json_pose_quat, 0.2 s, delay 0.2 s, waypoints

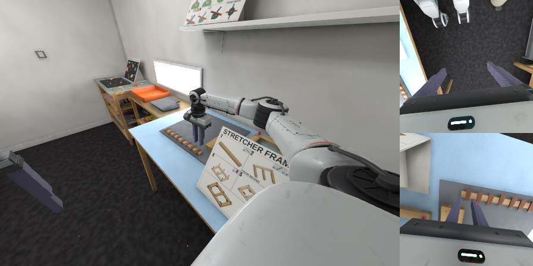R 544 -464 892, 1 -2 -100, 100 4 0, 30. L 426 113 1087, 0 0 -100, 0 100 0, 128. Base. Head -45 35. Camera 133 -62 1352, 58 -58 -57, -71 -71 0
{"right": {"position": [0.544, -0.464, 0.892], "rotation": [0.009, 0.691, 0.722, -0.005], "gripper": 0.030}, "left": {"position": [0.426, 0.113, 1.087], "rotation": [0.001, 0.000, 1.000, 0.000], "gripper": 0.128}, "base": [0.000, 0.000, 0.000], "head": [-0.784, 0.611]}

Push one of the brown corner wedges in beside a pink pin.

{"right": {"position": [0.549, -0.445, 0.877], "rotation": [0.000, 0.704, 0.710, -0.001]}, "base": [0.000, 0.000, 0.001], "head": [-0.783, 0.611]}
